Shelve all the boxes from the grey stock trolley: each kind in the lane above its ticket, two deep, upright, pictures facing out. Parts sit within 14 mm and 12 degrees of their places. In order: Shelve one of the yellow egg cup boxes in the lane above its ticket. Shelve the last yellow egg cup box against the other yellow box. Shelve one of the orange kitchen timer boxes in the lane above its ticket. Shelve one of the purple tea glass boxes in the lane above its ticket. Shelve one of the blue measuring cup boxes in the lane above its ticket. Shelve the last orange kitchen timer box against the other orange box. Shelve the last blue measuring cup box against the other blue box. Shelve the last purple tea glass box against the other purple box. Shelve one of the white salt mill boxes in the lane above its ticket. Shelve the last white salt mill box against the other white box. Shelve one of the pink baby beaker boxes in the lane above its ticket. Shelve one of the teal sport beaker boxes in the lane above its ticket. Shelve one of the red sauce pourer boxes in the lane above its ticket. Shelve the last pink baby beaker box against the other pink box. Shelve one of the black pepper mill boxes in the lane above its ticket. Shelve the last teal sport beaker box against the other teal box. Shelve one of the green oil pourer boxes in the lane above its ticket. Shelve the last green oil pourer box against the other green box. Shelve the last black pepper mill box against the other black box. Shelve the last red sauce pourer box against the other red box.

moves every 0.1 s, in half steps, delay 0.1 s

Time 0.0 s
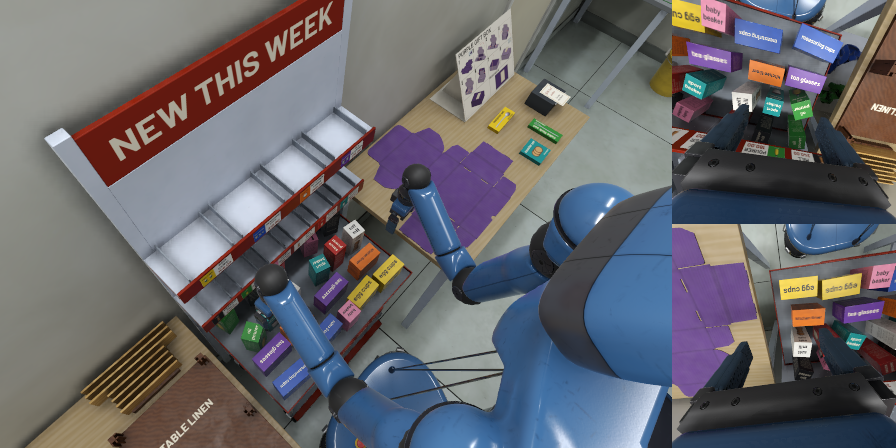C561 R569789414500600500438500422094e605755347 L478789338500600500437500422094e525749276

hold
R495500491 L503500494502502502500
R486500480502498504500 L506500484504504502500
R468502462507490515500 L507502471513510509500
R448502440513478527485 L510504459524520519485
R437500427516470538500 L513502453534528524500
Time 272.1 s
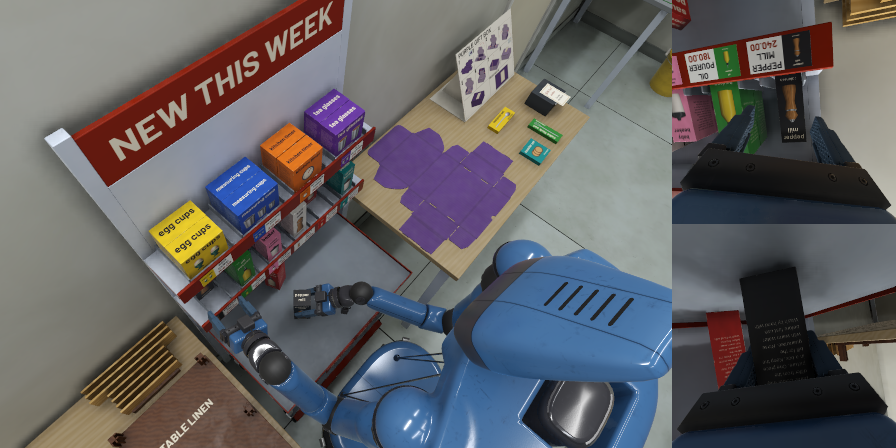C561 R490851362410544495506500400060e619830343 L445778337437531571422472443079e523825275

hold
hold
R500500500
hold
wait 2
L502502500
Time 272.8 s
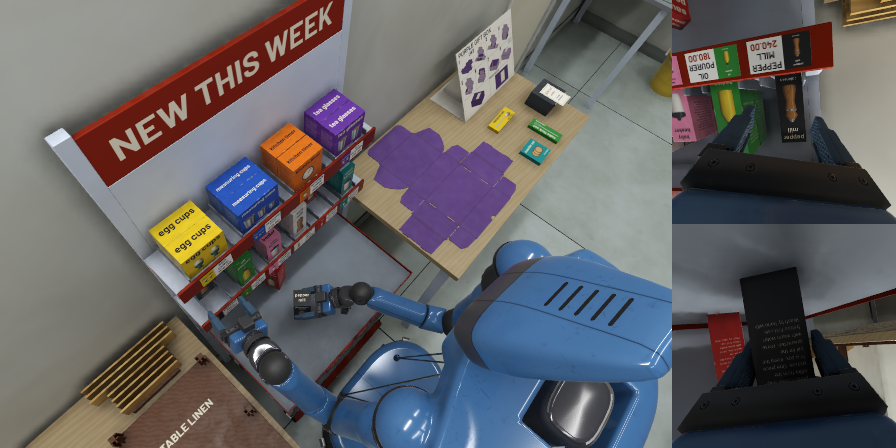C561 R490851362410544495506500400073e619830343 L445778337437531571422472443079e523825275

L510512501
R502498500 L520526504500502498500
R512494499 L539548510500508496500
R526488501 L557570514499516492500
R542480502 L569584517499522488500
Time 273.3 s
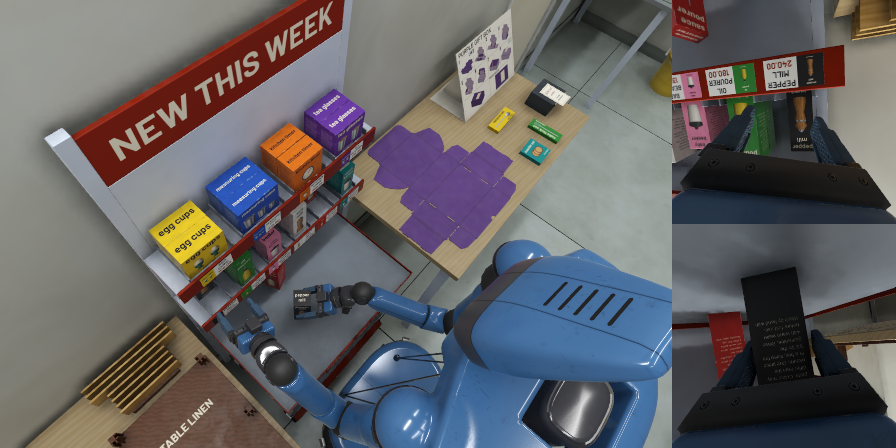C561 R491850362410544495506500400073e620830343 L451786338441533574419474447079e530827272

R554472504 L573590518499524486500
R574466506 L575592518497526486500
R587462511500502498506 L575592516498530484500
R598466528499508490500 L575592516500530484500
R604472545500512482500 L575592516500528484500
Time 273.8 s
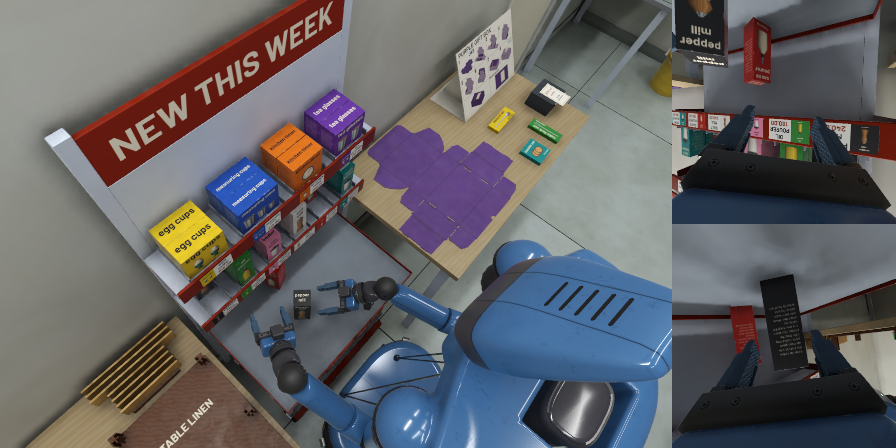C561 R511842365411546496504500400073e634829337 L471812343466540585406486469079e550830262

R607476553500516478500 L575592516500528484500
R605480555500516478500 L573588516499526486500
R597480552500514480500 L567580513497522488500
R586482545500512484500 L557570510499516492500
R561488530499508490500 L539550508500508496500
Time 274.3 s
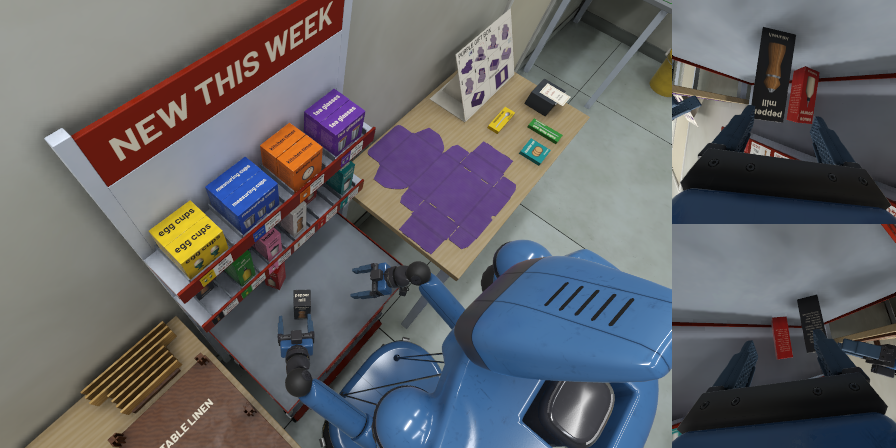C561 R539835379421561507491500400079e642825325 L491836347492544590400499492079e562829255

R536492518499504494500 L522530504
R517496510 L510514503498502500500
hold
hold
hold
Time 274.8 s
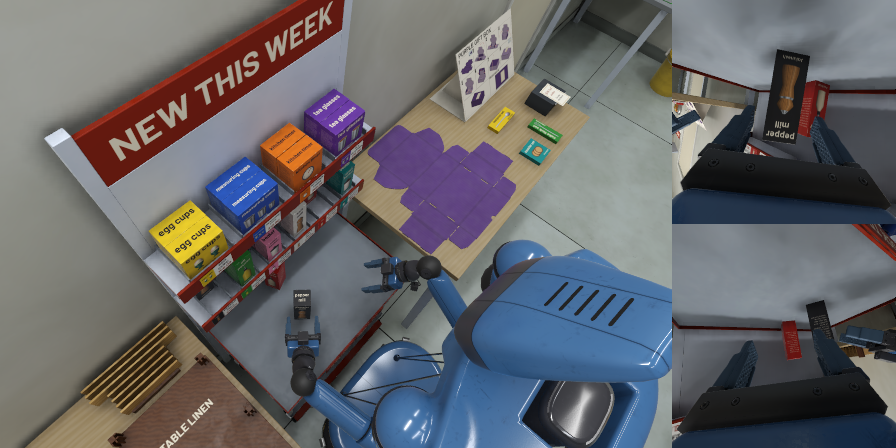C561 R547834382424564509488500401079e639825320 L496842348495544590400500495079e564828252

L501504512
L499512528
L499522546
L498526558
L496526556
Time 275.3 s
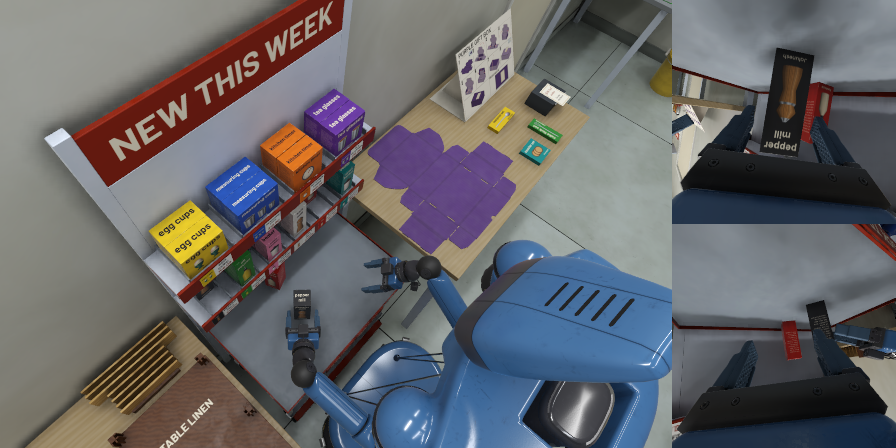C561 R547834382424564509488500401079e640825320 L496845356495544590400500495079e561829253

L497522546
L499516534
L500512524
L498508518
L499506512500500500478
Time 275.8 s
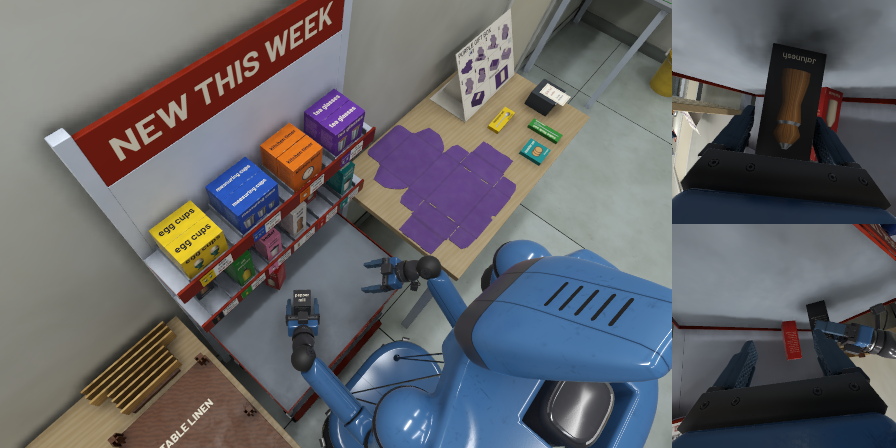C561 R546834382424564509488500401079e640825320 L495850367495544590400500494079e554830257

L499502506
hold
hold
hold
hold
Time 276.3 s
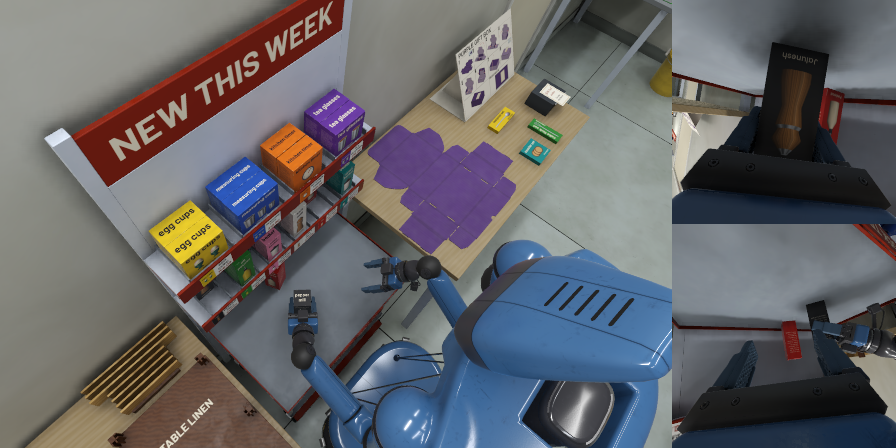C561 R546834382424564509488500401079e639825320 L495851368495544590400500494060e553830258

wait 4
L500498500
L500484500
L498464500500498500500
L489440493500492500500
L476422483500486500500
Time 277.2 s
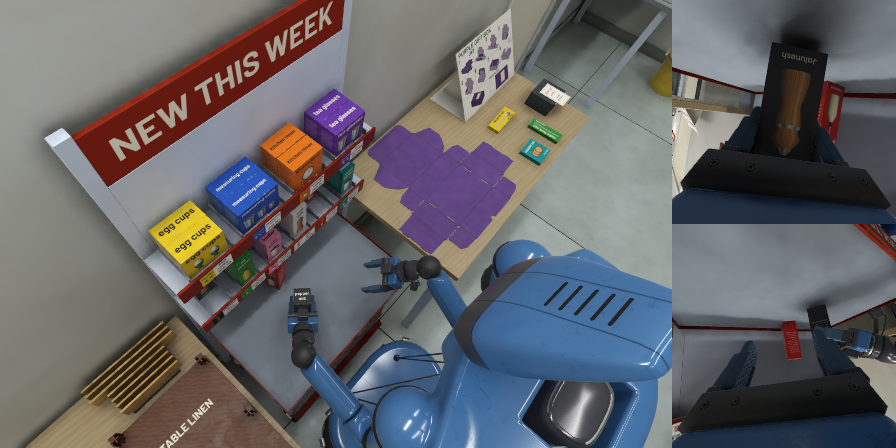C561 R546834382424564509488500401079e639825320 L494846368494544589400500493060e553830258

L457410471502478500500
L442402462502472500500
L434402455500468500500
L432404453500466500500
L430404453500466500500
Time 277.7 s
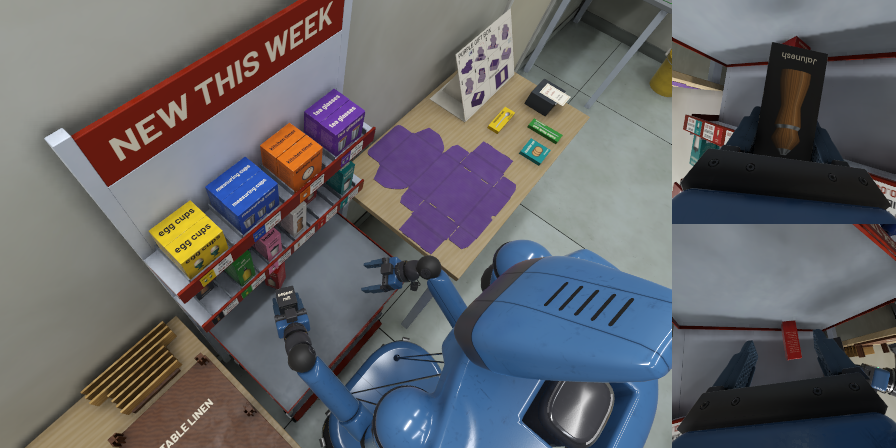C561 R546834382424564509488500401079e639825320 L480820358472544585405500469060e551830260

L428404452500464500500
L430404453500464500500
L432404453500466500500
L434402453500466500500
L436402453500468500500
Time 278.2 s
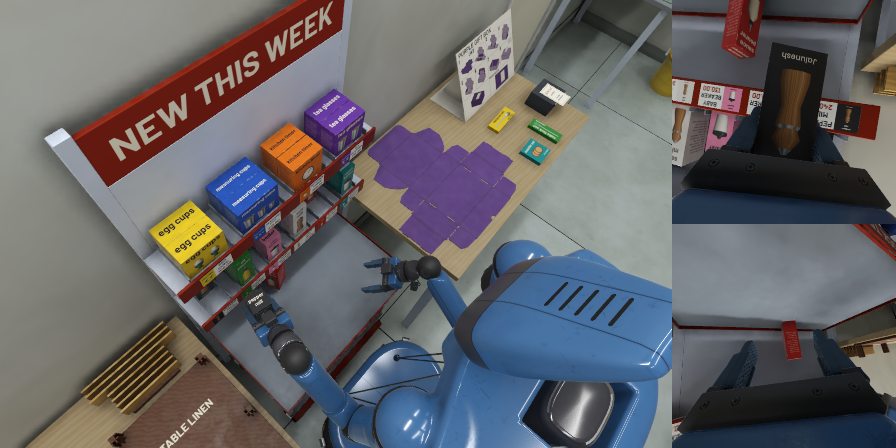C561 R546834382424564509488500401079e639825320 L461794344446544572420500440060e537829270

L442408458500472502500
L449418465500478502500
L464440474500488500500
L480462484
L491482493
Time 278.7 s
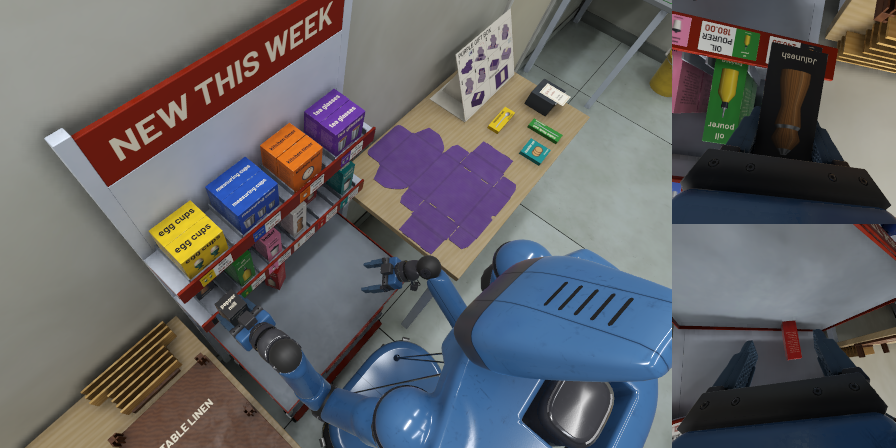C561 R546834382424564509488500401079e640825320 L448773334433544560434500425060e515821283

hold
hold
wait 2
L491498509
L478498520
L462500534
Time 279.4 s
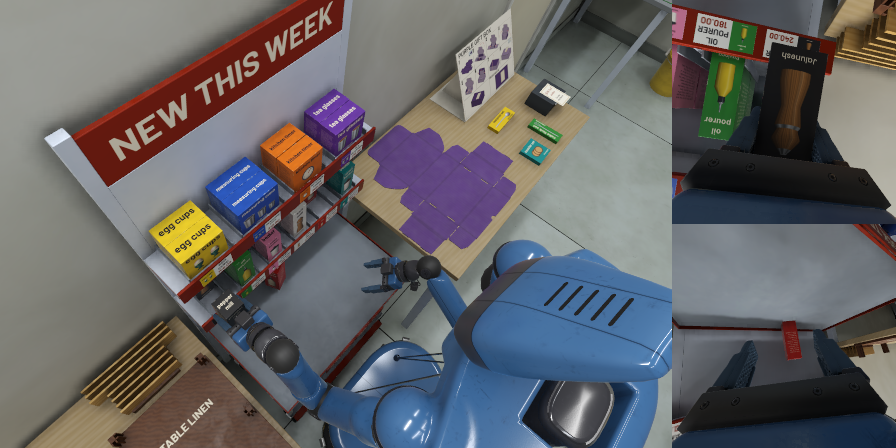C561 R546834382424564509488500401079e639825320 L446772335433544560434500425060e512819284

L451502545
L449500545
L454500541
L462502534
L471506527
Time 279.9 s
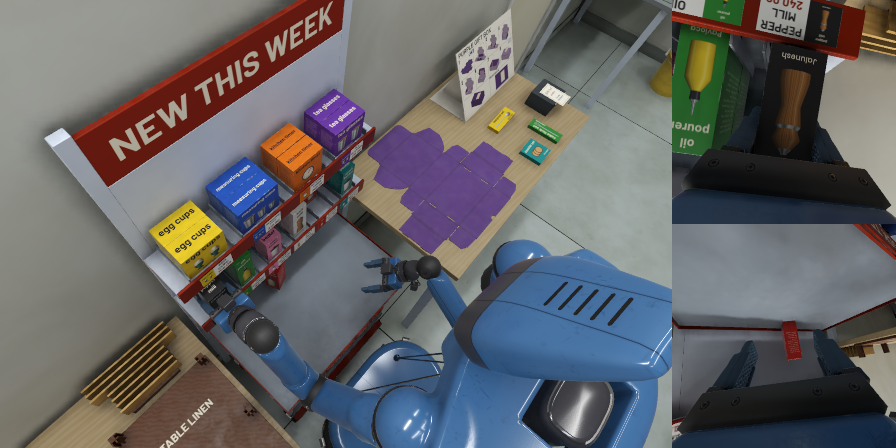C561 R546834382424564509488500401079e639825320 L434772346433544560433500425060e507815289

L482514516
L491520507
L498520502
L500516500
L502512498
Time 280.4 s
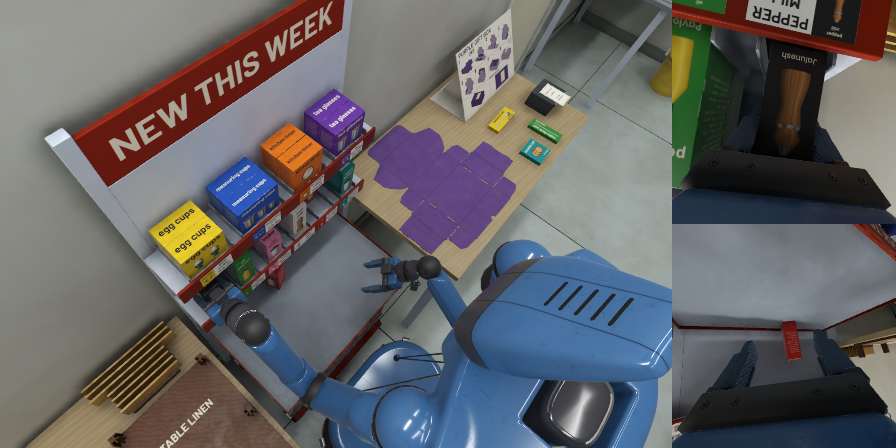C561 R546834382424564509488500401079e639825320 L429776350433544560434500425060e508815289

L502506498500500500514
L500502500
L500502500
hold
hold
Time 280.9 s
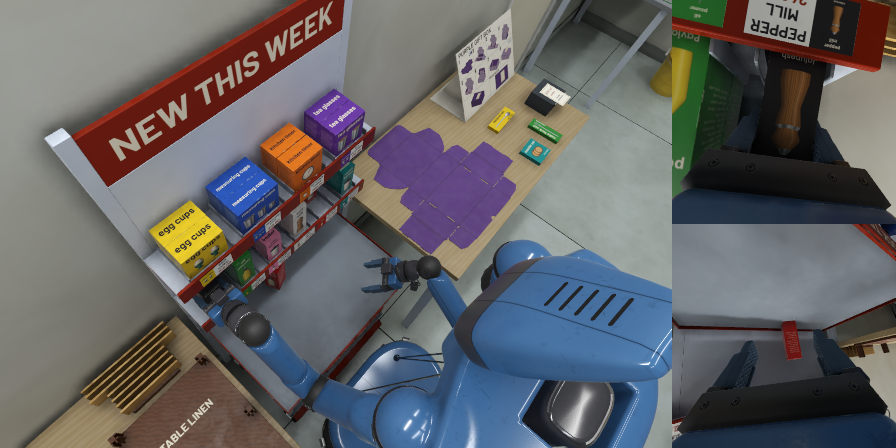C561 R546834382424564509488500401079e639825320 L429779350433544560434500425068e509816288

hold
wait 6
L502498498
L509494493
L518488484
L531478473
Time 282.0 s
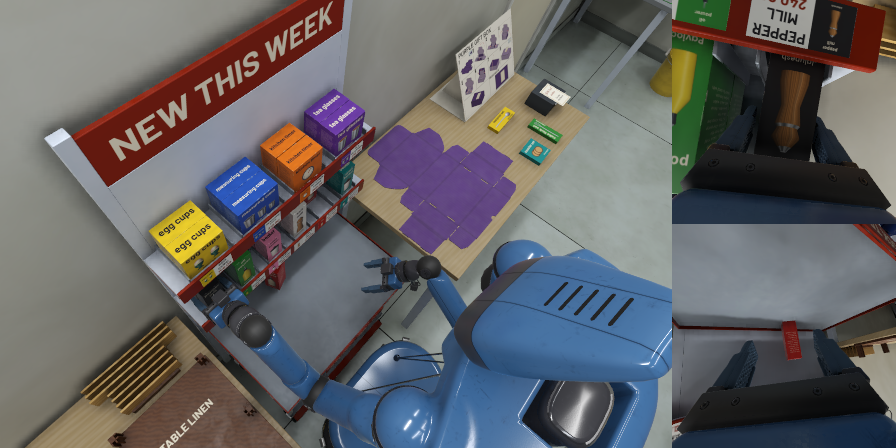C561 R546834382424564509488500401079e639825320 L431778349433544560433500425074e509817288

L540474464
L544470460
L544474462498502502500
L543504476493514505500
L541538494487526509500
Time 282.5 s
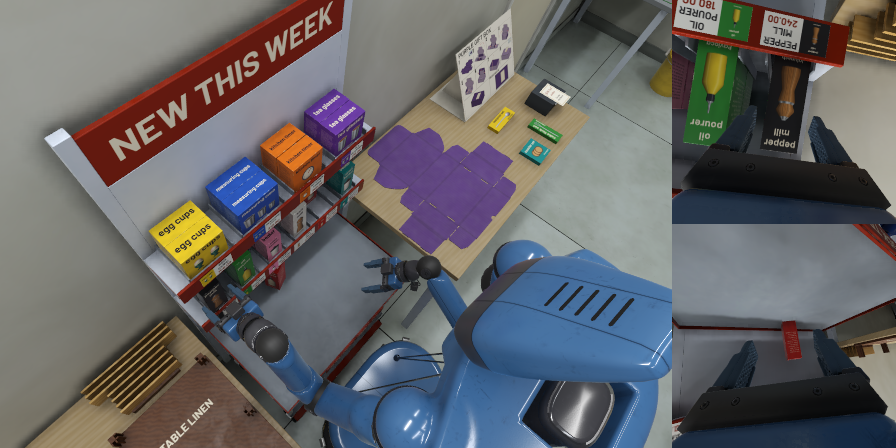C561 R546834382424564509488500401079e639825320 L442772339434544561432498427074e510818286

L546572505481536508500
L553596509478544504505
L559606514480546502500
L562608518486548501500
L565604529490550499500
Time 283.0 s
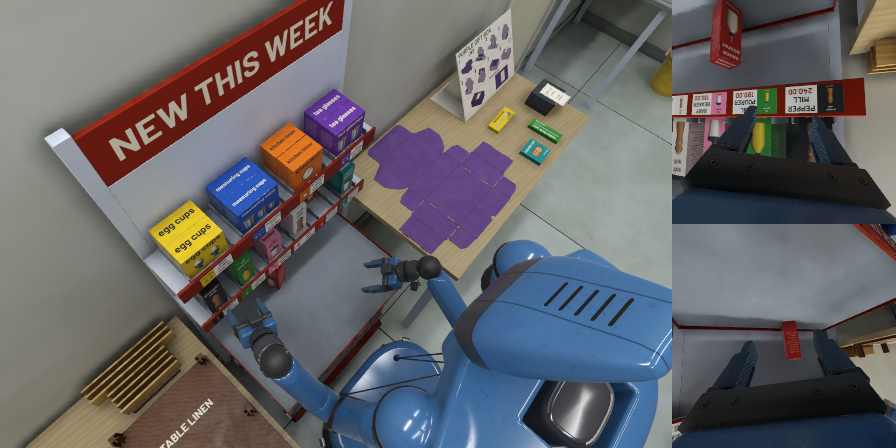C561 R546834382424564509488500401079e639825320 L456795342457553573410484459074e524825276

L566600539494554499500
L563594551502558500500
L554588562508558499500
L537576574514556499500
L516564582520550498500
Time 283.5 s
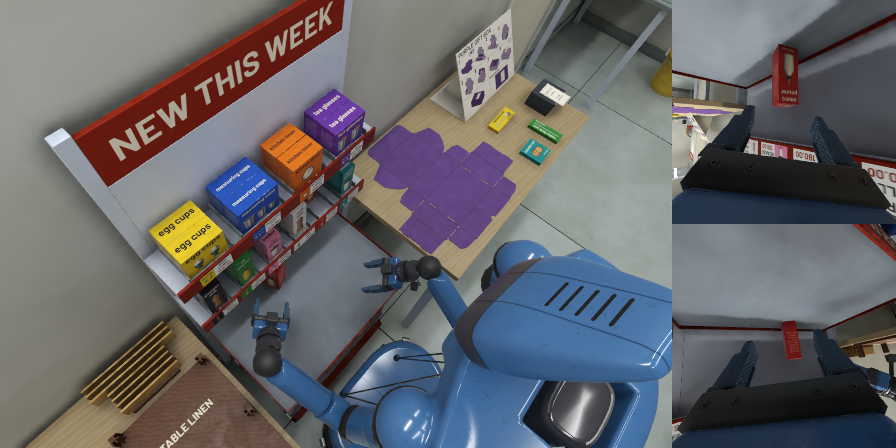C561 R547834382424564509488500401079e640825320 L473822356500552586402484510079e535828270

L492552580517536494500
L473548572509524489500
L462550556500514484500
L461550542490506481500
L471536527489502485500
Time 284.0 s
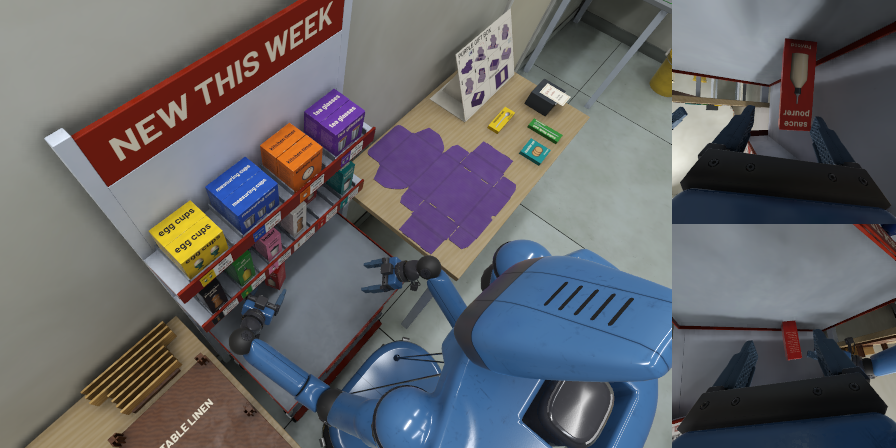C561 R546834382424564509488500401079e639825320 L468837374528542586407492535079e520824280

L482520516493500489500
L491508507
hold
hold
L501506512
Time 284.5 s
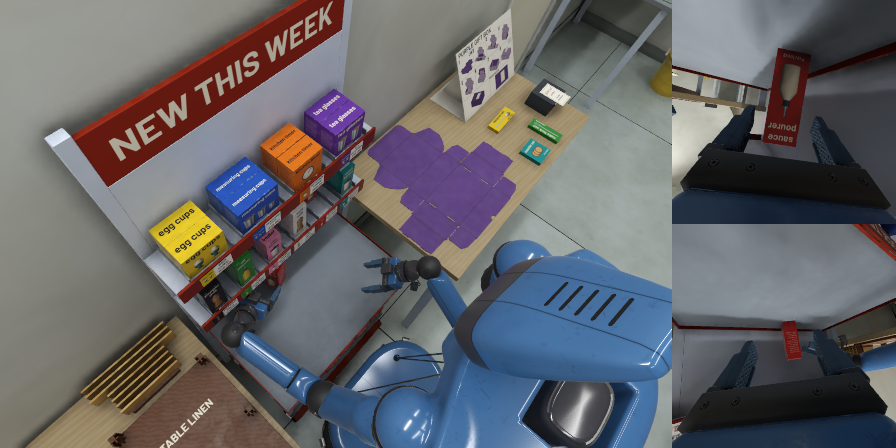C561 R546834382424564509488500401079e640825320 L465841378532543584406500535079e513820285

L503514528
L511522545
L518526556
L519526552498498500500
L516522542
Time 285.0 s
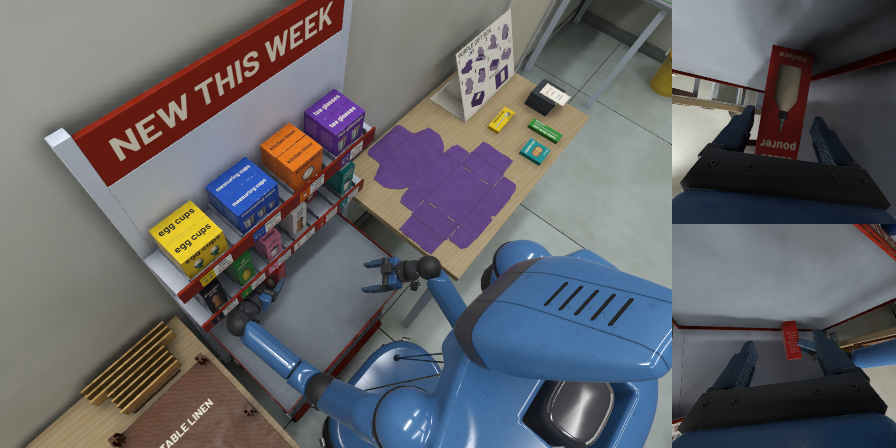C561 R546834382424564509488500401079e639825320 L468847388532543584406500535079e512818289

L513516531
L509512525
L506508517
L503504510500500500478
L501502506
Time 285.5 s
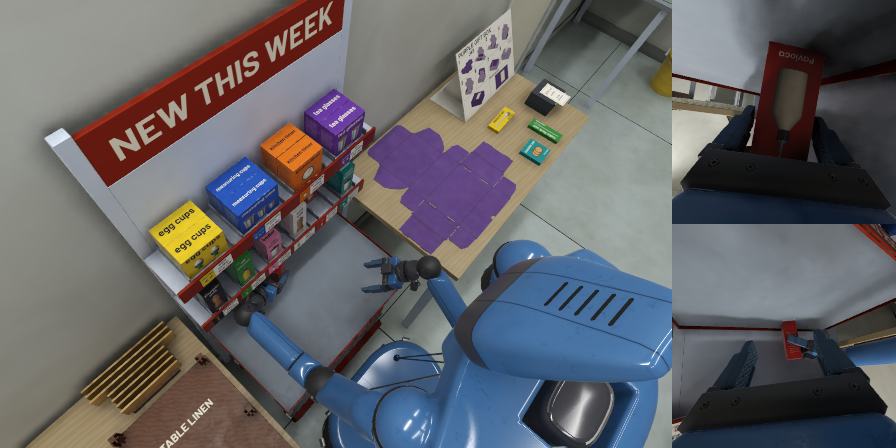C561 R546834382424564509488500401079e639825320 L470851396531544584406500535079e512816294

L502500502
hold
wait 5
L500500500
L500498500
L500486500
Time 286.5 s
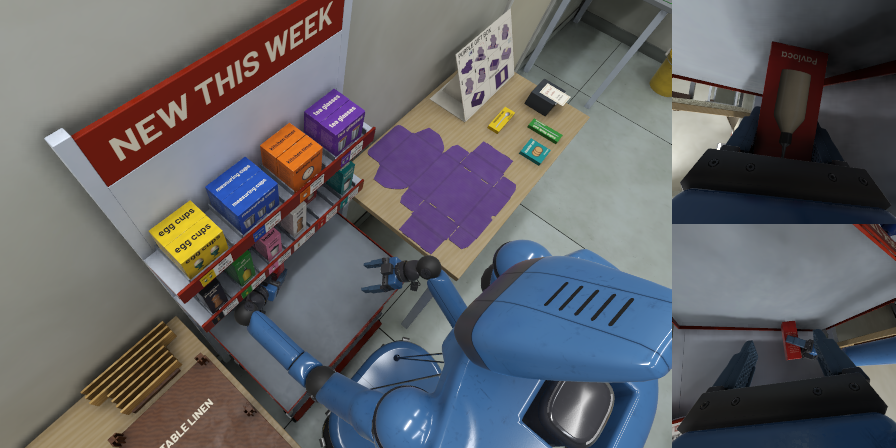C561 R546834382424564509488500401079e639825320 L471851396531544584406500535060e512816294

L504472498
L528474497
L557482496
L585484495
L603476493
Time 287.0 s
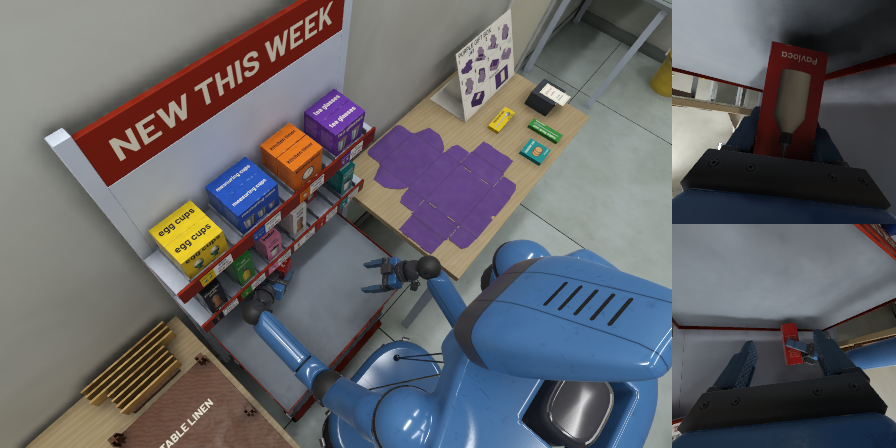C561 R546834382424564509488500401079e639825320 L479846396531544584406500534060e517819292

L605462495502496500500
L599448500502488500500
L580430506500470500500
L559414510500454500500
L539404514500448500500
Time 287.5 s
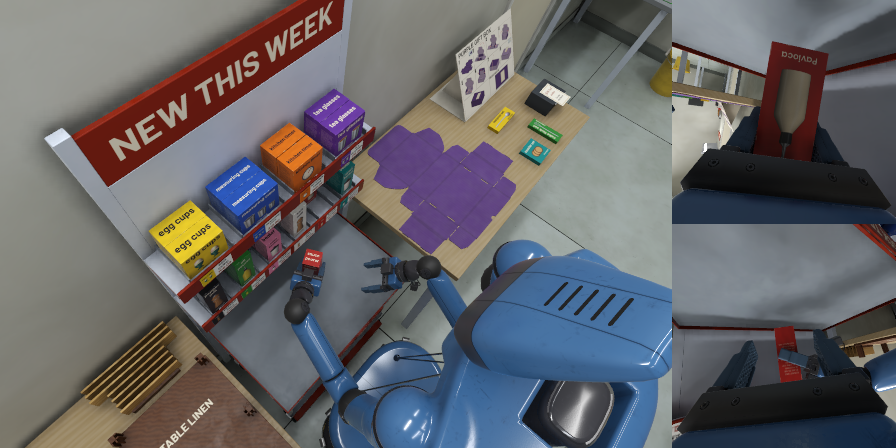C561 R546834382424564509488500401079e639825320 L505832396516545588402500518060e536827281

L522402518502448500500
L512402523502446500500
L507402525500446498500
R500500500 L507398529500444500500
L509394533502442500500
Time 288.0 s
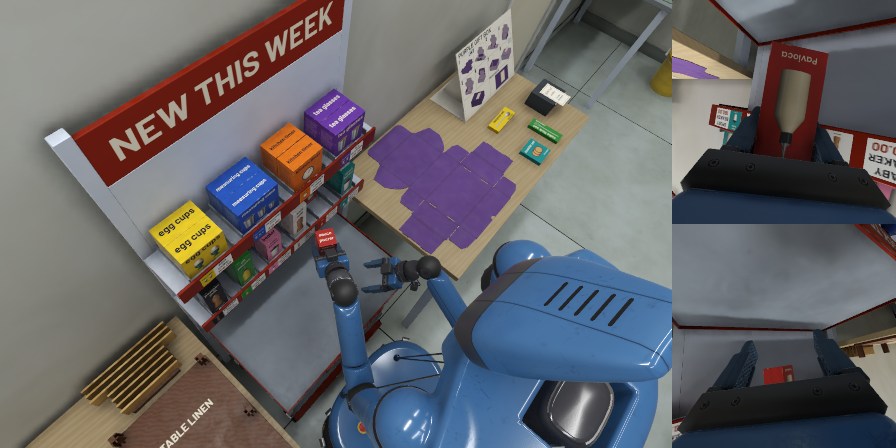C561 R546834382424564509488500401079e639825320 L510805402471545585405500467060e542826286

L514392536502444500500
L522398536500450500500
L528408537500460500500
L529422533500470500500
L522444524500482500500
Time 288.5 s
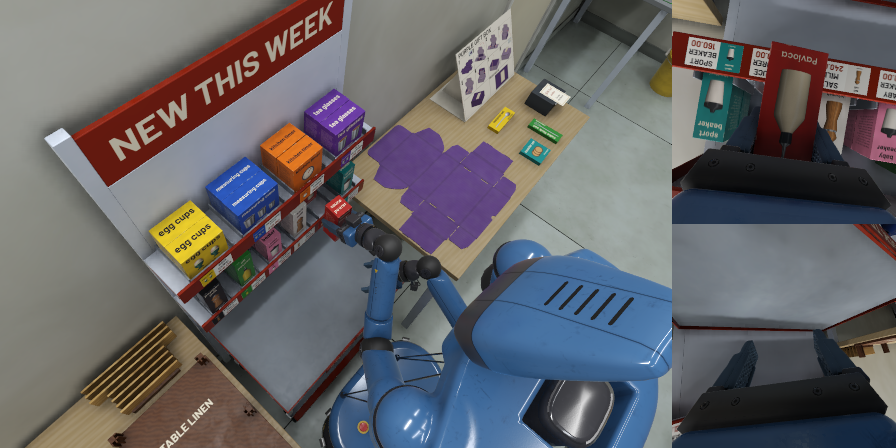C561 R546834382424564509488500401079e640825320 L516778412436544563430500429060e550812317

L514466516
L507484507
hold
hold
hold
L489504509
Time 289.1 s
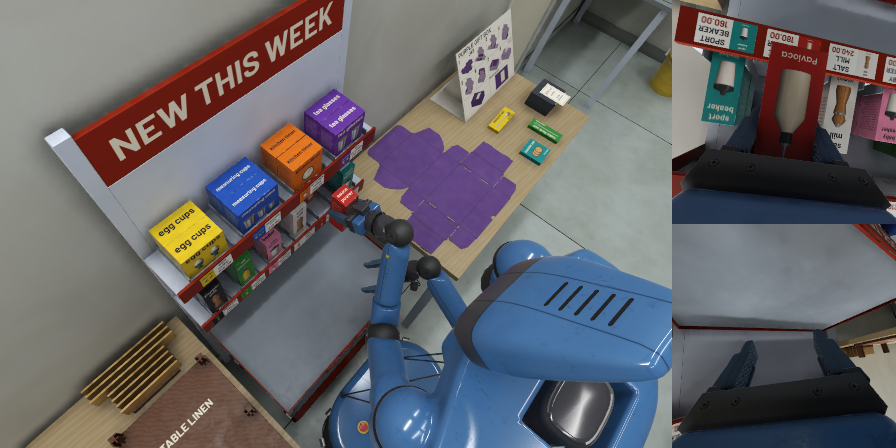C561 R546834382424564509488500401079e640825320 L519771415433544560434500425060e554804326

L478506520498500500500
L461506532
L449508543
L447506547500500498500
L453500543
